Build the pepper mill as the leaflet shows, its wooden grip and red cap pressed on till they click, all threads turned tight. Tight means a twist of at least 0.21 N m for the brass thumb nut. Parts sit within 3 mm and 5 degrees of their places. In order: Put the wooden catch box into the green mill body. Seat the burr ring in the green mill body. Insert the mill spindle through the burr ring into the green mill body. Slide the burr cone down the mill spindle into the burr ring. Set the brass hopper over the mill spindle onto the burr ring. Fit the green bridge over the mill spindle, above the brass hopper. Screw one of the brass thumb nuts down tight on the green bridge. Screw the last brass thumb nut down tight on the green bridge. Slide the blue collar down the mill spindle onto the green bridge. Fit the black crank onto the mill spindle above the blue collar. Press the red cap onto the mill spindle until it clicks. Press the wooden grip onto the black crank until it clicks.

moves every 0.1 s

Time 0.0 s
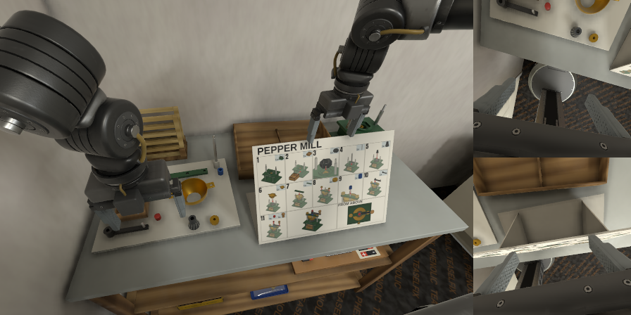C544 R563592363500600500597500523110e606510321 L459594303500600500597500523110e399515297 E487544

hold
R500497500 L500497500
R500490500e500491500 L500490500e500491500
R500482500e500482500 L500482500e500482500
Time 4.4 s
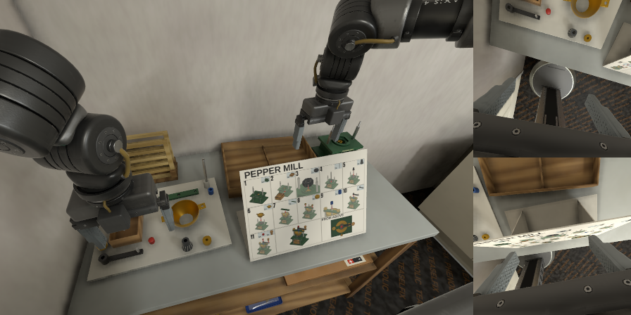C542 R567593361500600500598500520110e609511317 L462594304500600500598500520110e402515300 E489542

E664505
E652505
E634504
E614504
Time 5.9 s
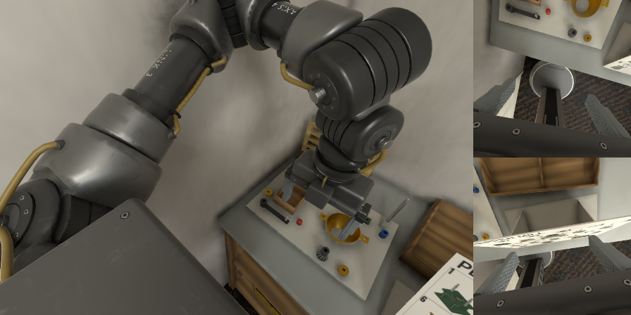C544 R647592255500600500575500433110e637510195 L537594305500600500575500434110e498515351 E542544

B500500489
B500500481
B500500473
L501499499 B500500466
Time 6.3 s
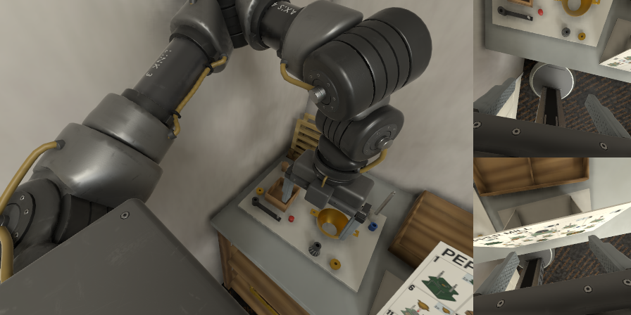C544 R647592255500600500575500433110e637510197 L538594305500600500575500434110e497515351 E542544

R500500498 B500500459
B500500454
B500500449
B500500443
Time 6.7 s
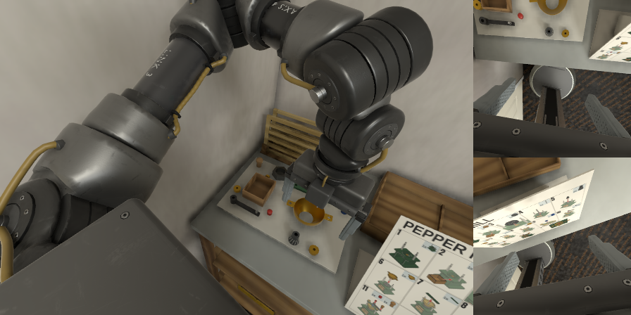C544 R647592254500600500575500433110e637510198 L538594305500600500575500434110e496515351 E542544

R500500499 B500500436
L501500499 B500500433
B500500428
B500500425
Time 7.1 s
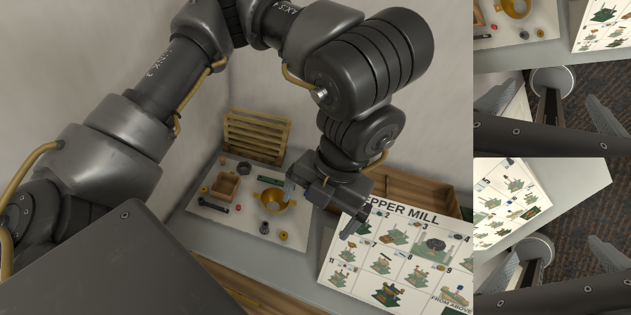C544 R647592254500600500575500433110e637510195 L538594305500600500575500434110e499515351 E542544

R500499499 B500500421
B500500420
B500500418
B500500418
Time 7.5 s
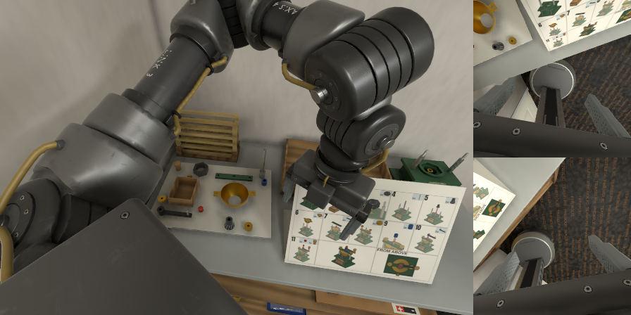C544 R647592254500600500575500433110e637510199 L538594305500600500575500434110e495515351 E542544

B500500417
B500500416
B500500418
B500500419
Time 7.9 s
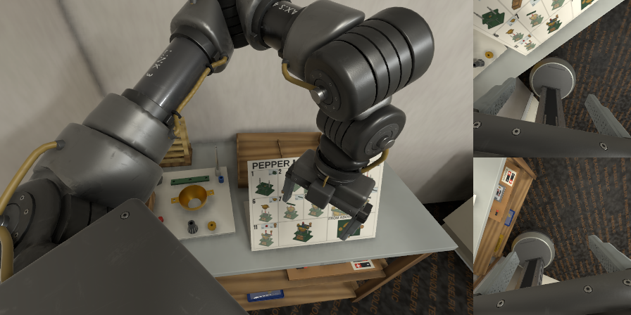C544 R647592254500600500575500433110e637510199 L538594305500600500575500434110e495515351 E542544

B500500423
B500500424
B500500428
B500500431
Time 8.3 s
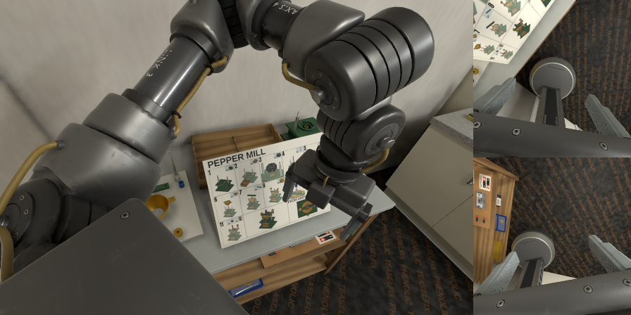C544 R647592254500600500575500433110e637510198 L538594305500600500575500434110e495515351 E542544

B500500438
R499500501 B500500442
B500500448
B500500453
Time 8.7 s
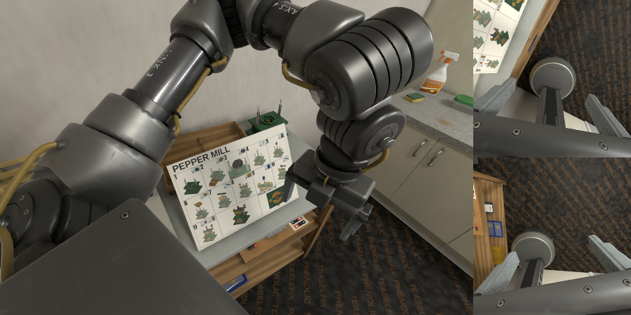C544 R647592254500600500575500433110e637510197 L538594305500600500575500434110e496515351 E542544

R499499501 B500500460
L499500500 B500500466
B500500473
B500500480
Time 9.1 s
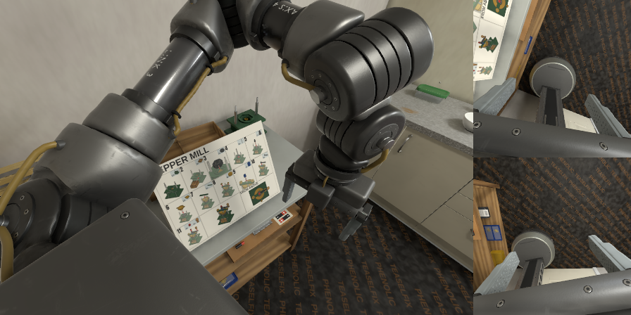C544 R647592255500600500575500433110e637510196 L538594305500600500575500434110e498515351 E542544

R499500501 L499500501 B500500487
R499500502 L498500501
hold
hold
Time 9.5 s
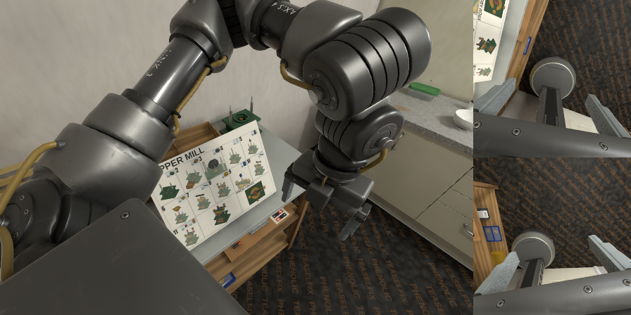C544 R647592255500600500575500433110e637510195 L537594305500600500575500434110e498515351 E542544

hold
hold
hold
B503500500
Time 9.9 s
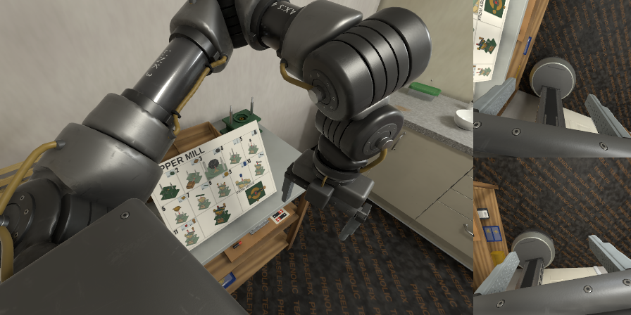C544 R647592255500600500575500433110e637510195 L537594305500600500575500434110e498515351 E542544

B511500499
B524500499
B537500498
B547500498
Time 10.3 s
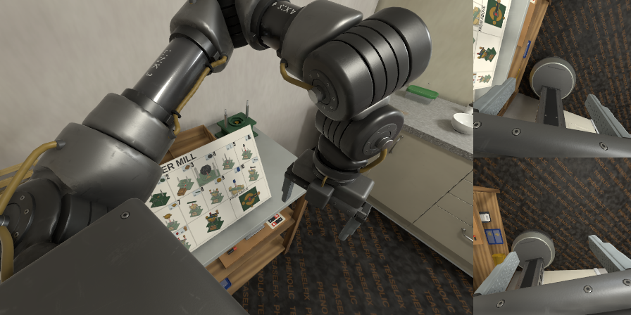C544 R647592255500600500575500433110e636510194 L538593305500600500575500433110e498515350 E542544

B555500497
B559500497
B561500497
B558500497
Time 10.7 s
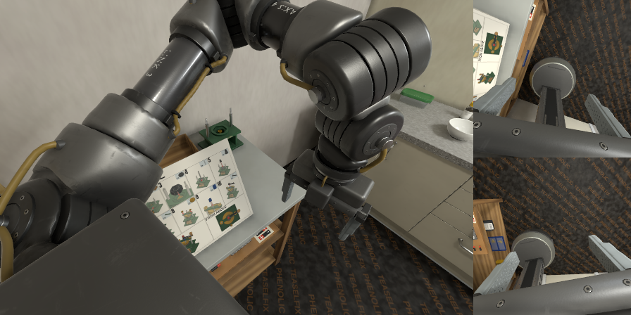C544 R647592255500600500575500433110e634510193 L537594305500600500575500434110e496515348 E542544

B553500497
B544500498
B534500498
B521500499
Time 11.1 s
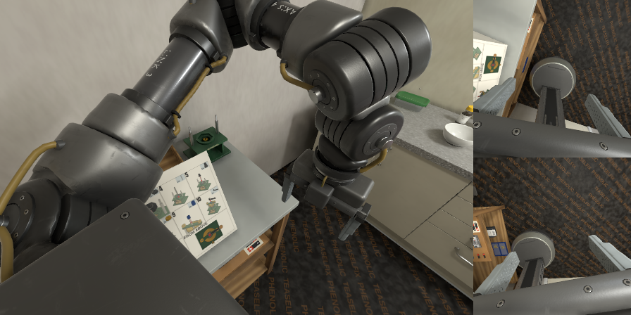C544 R646593255499600500575500433110e635510194 L537594305500600500575500434110e496515349 E542544

hold
B500500505
B499500512
B500500521
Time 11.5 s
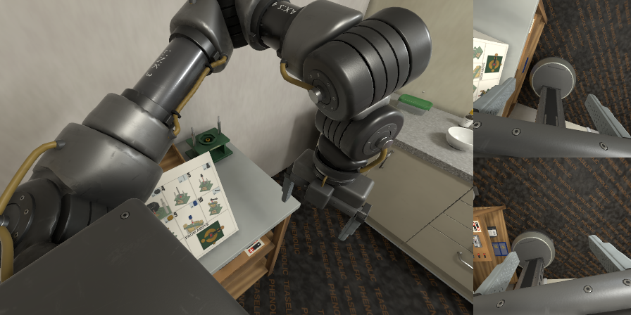C544 R647592255500600500575500433110e637510196 L538593305500600500575500434110e500515352 E542544

R501501504 B500500529
B500500537
L499500502 B500500543
B500500549
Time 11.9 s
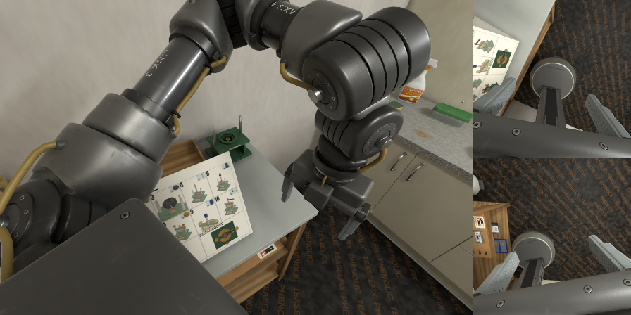C544 R647592255500600500575500433110e636510193 L537594305500600500575500434110e500515351 E542544

R497498499 B500500555
B500500561
R500500502 L500501501 B500500566
B500500571
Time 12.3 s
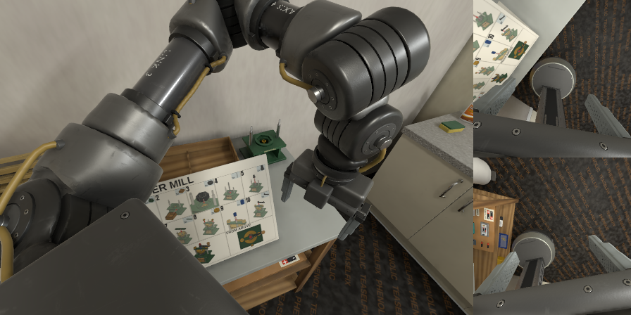C544 R647592255500600500575500433110e635510192 L537594305500600500575500434110e501515351 E542544

B500500574
B500500577
B500500579
B500500581
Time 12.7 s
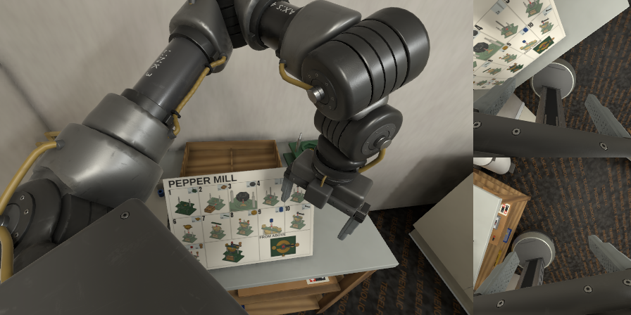C544 R647592255500600500575500433110e636510192 L537594305500600500575500434110e502515351 E542544

R500500500 B500500582
B500500583
B500500581
B500500581
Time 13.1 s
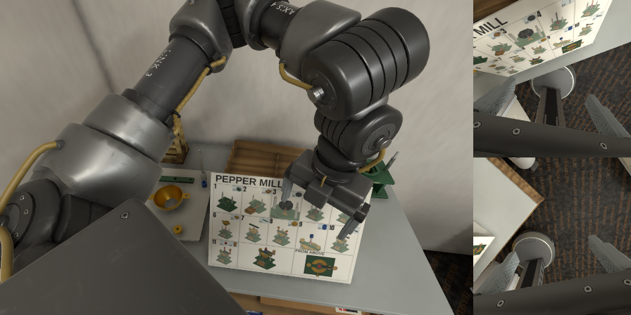C544 R647592255500600500575500433110e636510192 L537594305500600500575500434110e502515351 E542544

B500500578
B500500576
B500500570
B500500567
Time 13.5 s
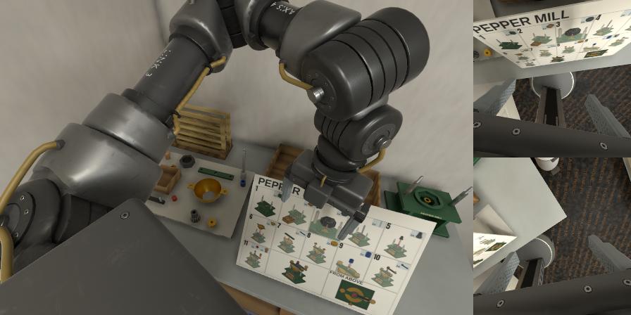C544 R647592255500600500575500433110e636510192 L537594305500600500575500434110e501515351 E542544

B500500561
B500500556
B500500549
R500500498 B500500543
